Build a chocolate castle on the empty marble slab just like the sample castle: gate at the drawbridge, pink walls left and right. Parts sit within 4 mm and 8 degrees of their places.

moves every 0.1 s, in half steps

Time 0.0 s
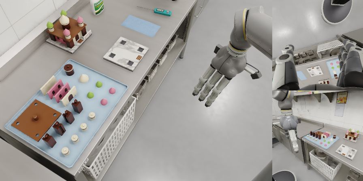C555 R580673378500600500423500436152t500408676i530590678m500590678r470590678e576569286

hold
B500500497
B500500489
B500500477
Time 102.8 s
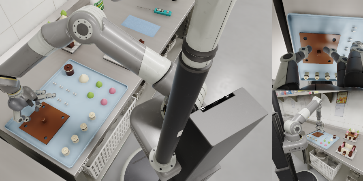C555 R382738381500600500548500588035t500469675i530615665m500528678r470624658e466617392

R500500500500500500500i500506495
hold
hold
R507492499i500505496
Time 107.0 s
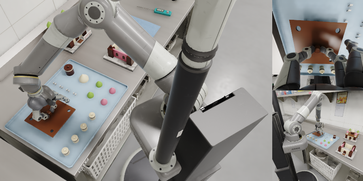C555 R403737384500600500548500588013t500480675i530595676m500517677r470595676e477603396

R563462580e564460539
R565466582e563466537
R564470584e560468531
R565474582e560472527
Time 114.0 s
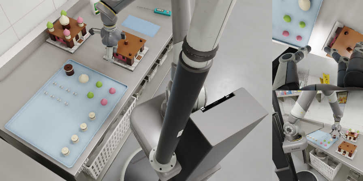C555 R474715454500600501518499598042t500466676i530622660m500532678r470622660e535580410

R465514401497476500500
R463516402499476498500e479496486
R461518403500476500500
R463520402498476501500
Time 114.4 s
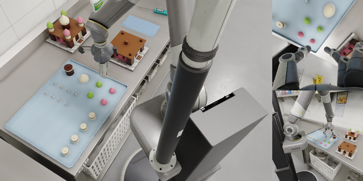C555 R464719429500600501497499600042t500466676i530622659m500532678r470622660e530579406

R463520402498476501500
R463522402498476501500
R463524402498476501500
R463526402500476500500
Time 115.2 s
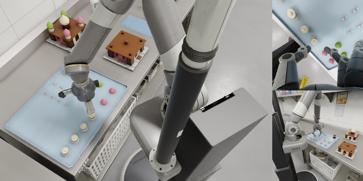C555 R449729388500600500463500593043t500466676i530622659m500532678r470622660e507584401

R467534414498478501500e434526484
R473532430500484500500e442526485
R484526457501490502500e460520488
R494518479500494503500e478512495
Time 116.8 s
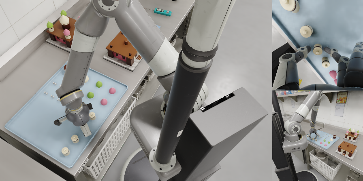C555 R442749370500600499449501586043t500466676i530622659m500532678r470622660e486596398

hold
hold
Rt500508500i500503497m500492500r500503497
Rt500511500m500488500
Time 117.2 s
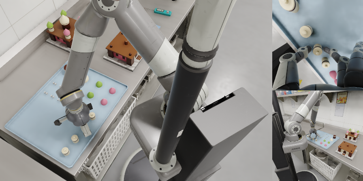C555 R442749370500600500449500586035t500470676i530622660m500528678r470621660e485596398

Rt500508500m500493500
Rt500503500i500502498m500495499r500503498
Rt500505498i500499501m500492497r500499500
Rt500507498i500495504m500489496r500494505
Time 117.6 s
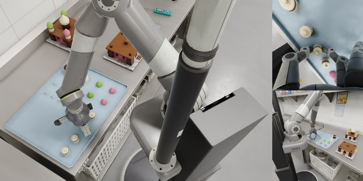C555 R442749370500600500449500586025t500474676i530619662m500523678r470620660e486596397

Ri500493506r500492506
Rt500507498i500492506m500489497r500492506
Ri500493505r500492506
Rr500492505
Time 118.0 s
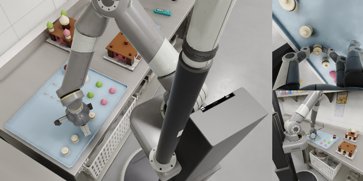C555 R442749370500600500449500586024t500475675i530609669m500522677r470612667e485596397

Ri500499501r500492505
R500492500
R500478500r500493504
R506460511
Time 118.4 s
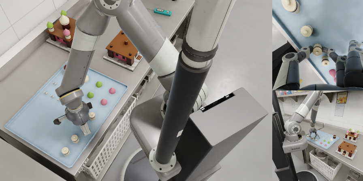C555 R442746370500600500449500586024t500475675i530608670m500522678r470602673e487594397

R514446527
R524440547
R535444567r500498501
R543452580e585470527
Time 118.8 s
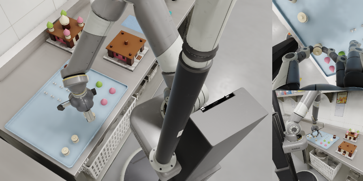C555 R447735379500600500449500586024t500475675i530608670m500522678r470599675e502586400

R547460588e582476527
R548466592e577478520
R548472592e571482515
R548476592e565488515
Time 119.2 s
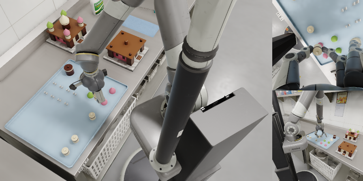C555 R457727399499600500449500586024t500475675i530608670m500522678r470599675e519581404

R549478594502500499500e561490513
R549480594
R550482593
R549484594
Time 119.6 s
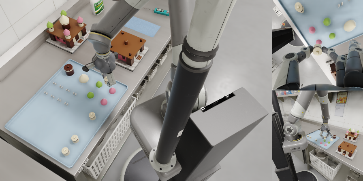C555 R469722422500600500449500586024t500475675i530608670m500522678r470599675e532579407

R549486594
R549486594
R549488594e542512521
R550490596
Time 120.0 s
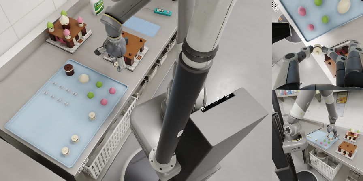C555 R479719440500600500449500586024t500475675i530608670m500522678r470598675e542580410

R550492596
R549492594
R549494594
R549494594
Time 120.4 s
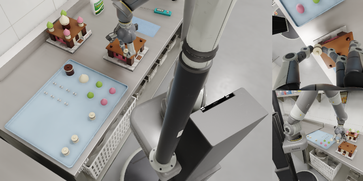C555 R492717464500600500449500586024t500475675i530608670m500522678r470598675e550584416

R549496594e530528532
R549498594
R550500596
R548504592
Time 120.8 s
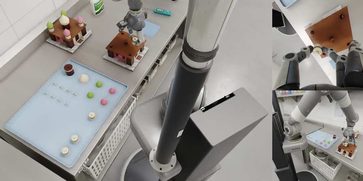C555 R503717485500600500449500586024t500475675i530608670m500522678r470598675e556591423

R544506588
R537510570
R525512544
R512510521
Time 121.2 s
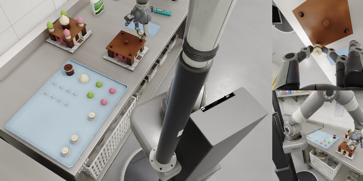C555 R510720498500600500449500586024t500475675i530608670m500522678r470598675e558598429

R502504509
hold
hold
hold
R499510496
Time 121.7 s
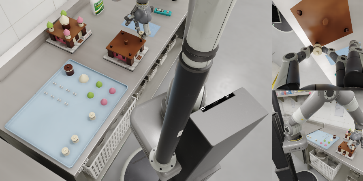C555 R510720499500600500449500586024t500475675i530608670m500522678r470598675e558598430

R499520496500498500500
R500522497e506512511
R499520498
R500518500
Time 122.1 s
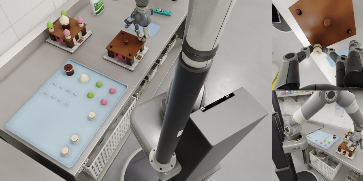C555 R510724498500600500448500585024t500475675i530608670m500522678r470598675e559600432

R499518498
R500516500
R500514500
R500508500
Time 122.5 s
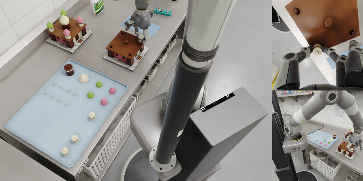C555 R510728498500600500448500585024t500475675i530608670m500522678r470598675e558602433

hold
hold
Rt500504499m500495499
Rt500501500m500499500
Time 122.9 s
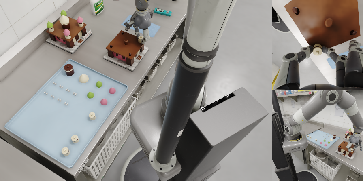C555 R510728498500600500448500585025t500475675i530608670m500523678r470598675e558602433

Rt500498500m500501500
Rt500497500m500502500
R500502500t500496500m500503500
hold
Ri500505497r500507496
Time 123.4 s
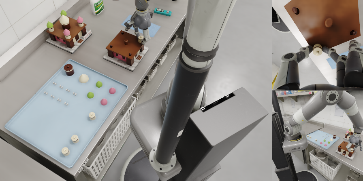C555 R510728498500600500448500585032t500471676i530608670m500526678r470598675e558602433

hold
R500492500t500496500i500508494m500506500r500513492
R500478500t500496500i500505496m500507500r500515490
R498464494t500496500i500505496m500505500r500515489
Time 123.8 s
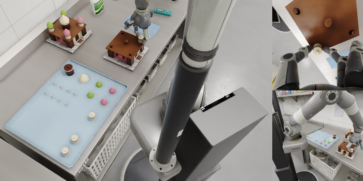C555 R510726498500600500448500585039t500468676i530614666m500531678r470612667e558601433

R492452483i500505496m500501500r500511491
R481450464500498500500i500506495r500507494
R468458441500496500500i500505496r500504496
R459470420499494498500i500505496r500503498e491460459
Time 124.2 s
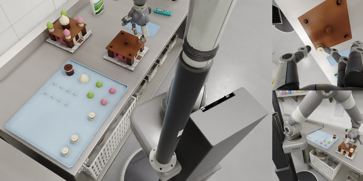C555 R506716490500600501447499585043t500466676i530616665m500532678r470623658e557593425

R453482412499494498500i500505496
R452494408498494501500i500505496
R451500406498494501500i500505495
R451504406499494498500i500505496
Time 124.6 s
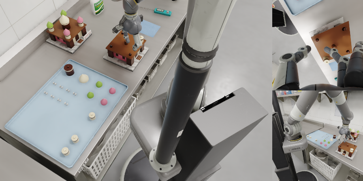C555 R495714470500600501443499582043t500466676i530621660m500532678r470625657e553585416

R451508406499494498500i500505496e475482479
R452512408498494501500
R452514408498494501500i500502498
R452516408498494501500
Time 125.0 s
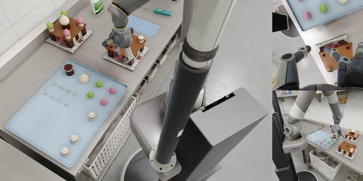C555 R484717450500600501439499579043t500466676i530625657m500532678r470624657e547581411

R451518406498494501500
R452520408498494501500
R454520409498494501500
R452522410500494500500e456504499
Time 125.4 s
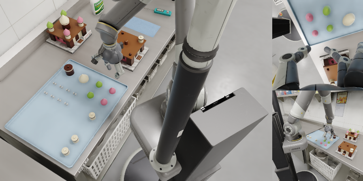C555 R473721429500600501436500577043t500466676i530624657m500532678r470624657e538579408

R451524409500494500500
R454526409498494501500
R455526408498494501500
R454528409498494501500
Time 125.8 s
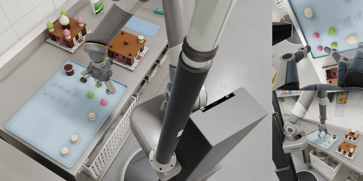C555 R463727409500600501432500574043t500466676i530624657m500532678r470624657e525581408

R452530410498494501500
R456534415500494500500
R459534420500494500500e429526495
R466532435
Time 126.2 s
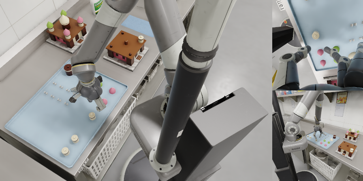C555 R454733392501600500430500571043t500466676i530624657m500532678r470624657e509586406

R479526461498496501500
R491516482
R498506494
hold
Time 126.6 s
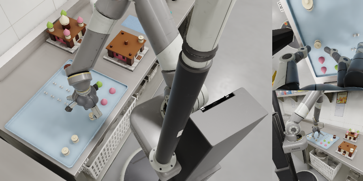C555 R450738384501600500428500569043t500466676i530624657m500532678r470624657e503589406

hold
hold
hold
R501510502501500502500
R500522503
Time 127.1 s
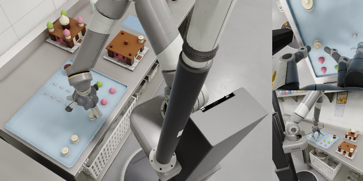C555 R450739385500600500428500569043t500466676i530624657m500532678r470624657e502589406

R501536502
R500546500
R500540500
R500526500
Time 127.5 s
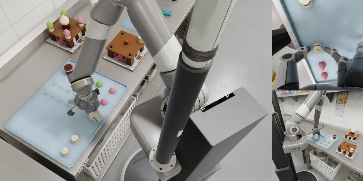C555 R450748385500600500428500569043t500466676i530624657m500532678r470624657e496594406

R501512502
hold
hold
Rt500504500m500496500
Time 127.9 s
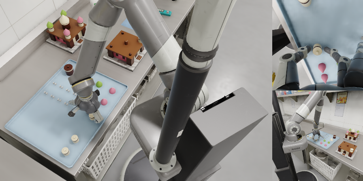C555 R450749385500600500428500569043t500466676i530624657m500532678r470624657e494594406

Rt500512500m500488500
Rt500512500
Rt500503500i500499500m500496499
Rt500504498i500495504m500492497r500497503
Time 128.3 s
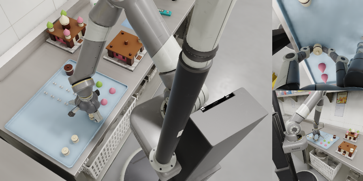C555 R450749385500600500428499569026t500474676i530624658m500524679r470624657e494594406

Rt500506497i500492506m500488495r500492506
Ri500492506m500489497r500491508
Rt500507498i500492506r500492506
Ri500492505r500492506
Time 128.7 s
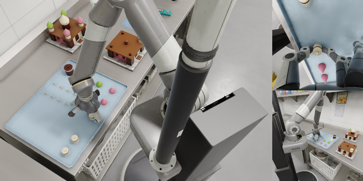C555 R450749385500600500428499569024t500474675i530614665m500522678r470614666e494594406

Ri500492505r500492505
Ri500492505r500492505
R500496500i500493504r500492505
R500486500i500493504r500492505
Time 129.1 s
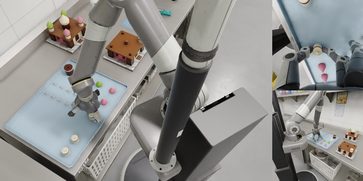C555 R450749385500600500428499569024t500475675i530604671m500522678r470604672e495594406

R502472503i500493504
R511456520500502500500
R521446539500504500500i500494503
R533446561500506500500e581470518
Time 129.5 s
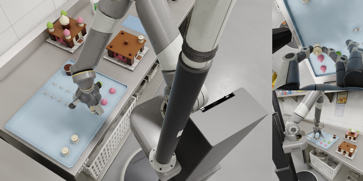C555 R453739391499600501429499571024t500475675i530597675m500522678r470600675e504588406

R540450576499508498500e586474521
R543458586499508498500
R545464589499508498500
R548468592499508498500
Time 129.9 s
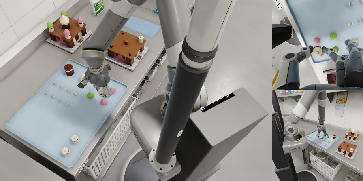C555 R461730407500600500433500575024t500475675i530595676m500522678r470600675e522583409

R546470591500508500500
R548472592500508500500
R546474591500508500500
R548478592500508500500e551502513
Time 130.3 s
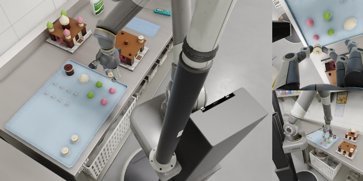C555 R472724427499600500438500578024t500475675i530595676m500522678r470600675e535581410

R549480594500508497500e547506514
R549482594500508497500e540508515
R546484591502508499500
R548486592500508500500
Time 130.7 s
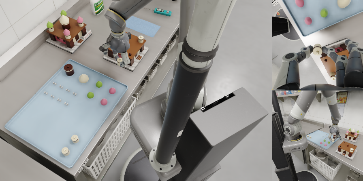C555 R484719450500600500443500582024t500475675i530595676m500522678r470600675e545582413

R549488594500508500500
R545494589502508499500
R539500579502508499500
R528506554502506499500
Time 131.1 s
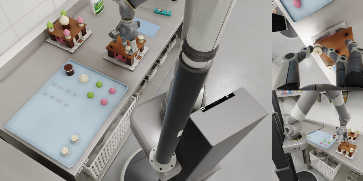C555 R493719468500600499448500586024t500475675i530595676m500522678r470600675e551586418

R518510532e511516517
R507508512e506510511
hold
hold
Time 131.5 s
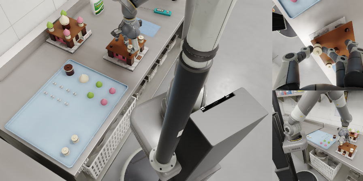C555 R495720471500600500449500586024t500475675i530595676m500522678r470600675e552588421

hold
R500508500
R497518500
R497522500
